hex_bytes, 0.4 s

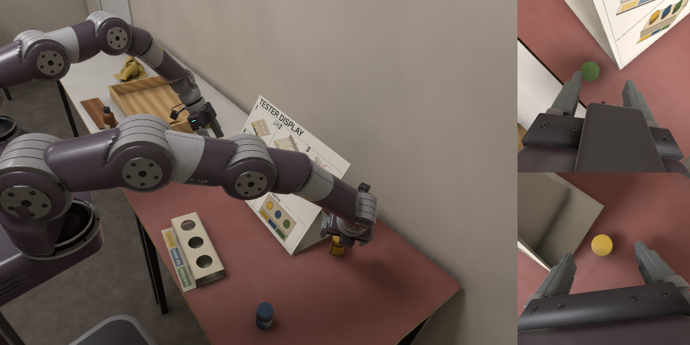R 253 693 614, 11 88 46, 97 1 -24, 90. L -117 679 1015, 44 90 -9, -29 5 -95, 64. Base. Camera 1586, 3 63 78, 100 -5 0

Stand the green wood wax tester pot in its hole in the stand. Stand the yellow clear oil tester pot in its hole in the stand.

80F80B80B8008008000BF7DD7258D77E27AE72C51D800800800
